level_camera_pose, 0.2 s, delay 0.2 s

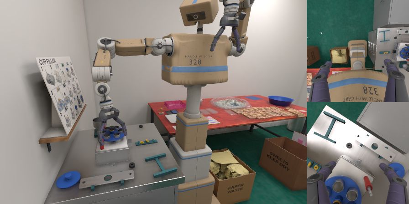R -188 381 638, 20 96 -19, -71 1 -71, 111, tips 0 -64 146, 0 63 147. L 350 -30 771, 0 100 0, -97 0 -25, 126, tips 0 75 146, 0 -74 147. Base. Camera 1409, 0 30 95, 100 0 0
R453595410520596481429501429111t500500500i500500500 L587492443500600500403500475126t500500500i500500500 B500500500

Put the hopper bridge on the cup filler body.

R461608395512596476411500455111
